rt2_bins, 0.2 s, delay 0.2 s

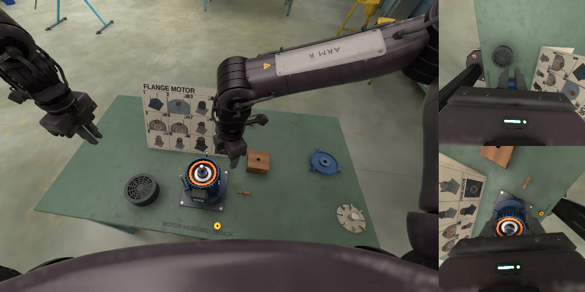R 415 -41 1002, 0 0 -100, -93 -36 0, 62. L 442 347 1082, 0 0 -100, 98 -20 0, 12. Base. Camera 128 -1 1479, 57 -2 -82, -3 -100 0

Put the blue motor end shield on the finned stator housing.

0 134 93 120 128 128 129 111 128 128 128 128 128 128 227 128 128 128
